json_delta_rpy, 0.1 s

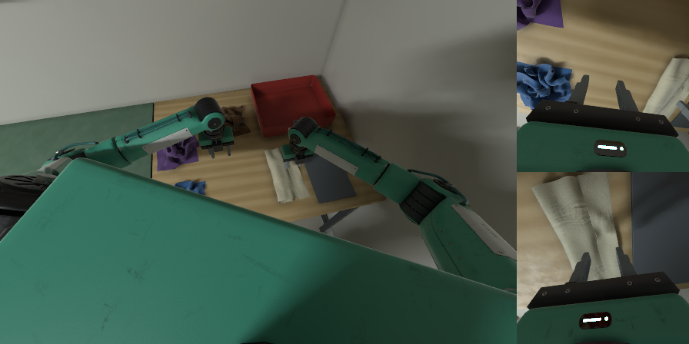R 553 14 62, 0 -1 -100, 50 -87 1, 47. L 472 287 130, -1 1 -100, 50 -87 -1, 50. Base. Head 18 62. Camera 117 22 778, 44 14 -88, 31 -95 0

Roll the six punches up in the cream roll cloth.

{"right": {"position": {"x": -4.0, "y": 8.9, "z": 0.8}, "grip": 0.56}}
